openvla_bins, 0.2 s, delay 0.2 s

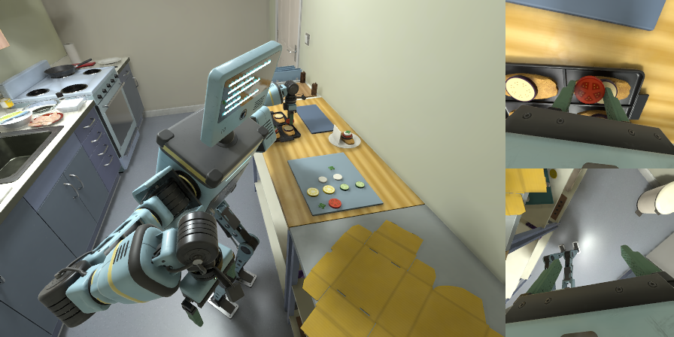R -84 283 564, 6 78 62, -52 56 -65, 110. L 235 -303 1579, 6 79 61, 9 61 -79, 52. Base. Camera 823, -6 -78 -62

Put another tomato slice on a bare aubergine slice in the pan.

128 128 128 128 128 128 255 112 109 156 128 128 128 116 128 128 128
